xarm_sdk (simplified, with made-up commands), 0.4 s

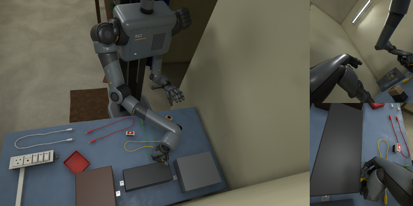R 628 -86 44, 39 39 -83, -57 -61 -55, 0, tips 11 39 105, 25 56 109, 6 45 63, -14 43 56. L 334 133 99, 94 0 -35, -35 0 -94, 96, tips 17 13 122, 29 -106 123, 6 -107 125, -18 -107 121. Base. Camera 791 -381 1049, -44 34 -83, 42 90 15
right.set_servo_cartesian([627.6, -85.6, 43.9, -146.4, -0.7, -43.9])
right.set_gripper_position(0)
right.move_thumb(11.4, 38.8, 105.3)
right.move_index(24.7, 55.6, 108.8)
right.move_middle(5.6, 45.2, 63.0)
right.move_ring(-13.6, 43.2, 56.1)
left.set_servo_cartesian([334.2, 133.0, 99.2, -110.3, 0.3, -90.1])
left.set_gripper_position(850)
left.move_thumb(16.9, 12.7, 122.0)
left.move_index(29.1, -106.0, 123.5)
left.move_middle(5.6, -107.0, 124.6)
left.move_ring(-18.0, -107.0, 121.0)
base.move(0.0, 0.0, 0.0)

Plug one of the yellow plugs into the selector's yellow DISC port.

right.set_servo_cartesian([629.8, -85.3, 44.9, -145.9, -1.1, -43.1])
right.set_gripper_position(5)
right.move_thumb(19.4, 53.3, 97.9)
right.move_index(22.7, 37.6, 96.7)
right.move_middle(5.6, 44.7, 63.7)
right.move_ring(-13.4, 42.8, 56.3)
left.set_servo_cartesian([336.1, 133.0, 98.3, -110.4, 0.3, -90.1])
left.move_index(29.1, -105.9, 123.5)
left.move_middle(5.6, -106.9, 124.6)
base.move(0.1, 0.0, 0.0)
